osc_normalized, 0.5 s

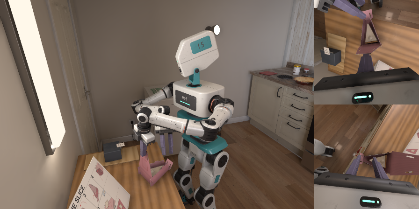R 366 92 112, 25 44 -87, 95 4 30, 47. L 540 111 193, 1 -21 -98, -4 98 -21, 0. Base. Camera 934 922 846, -49 -79 -38, -84 55 -6

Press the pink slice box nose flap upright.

[-0.257, 0.033, -0.265, 0.398, -0.133, 0.136, 1.00, -0.584, -0.042, -0.301, 0.000, 0.000, 0.000, 1.00, 0.000, 0.000, 0.000]
